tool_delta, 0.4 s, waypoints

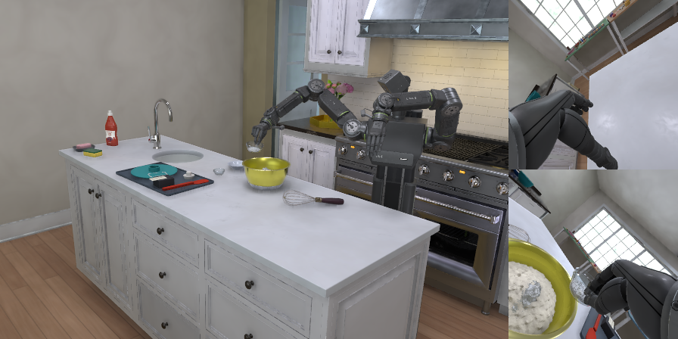R 27 517 2152, -31 85 -42, -30 -51 -81, 0, tips 13 33 104, 19 44 106, 5 45 104, -8 36 47, -18 35 43. L 475 436 1724, 0 100 0, 41 0 91, 81, tips 13 10 103, 18 -89 104, 3 -90 105, -11 -90 102, -24 -88 86. Base. Camera 711, 1 29 96, 100 -2 0

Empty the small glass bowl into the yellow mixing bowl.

R504511499508467466501t504529484i496483492m499485491r500499500l500500500 L500500500
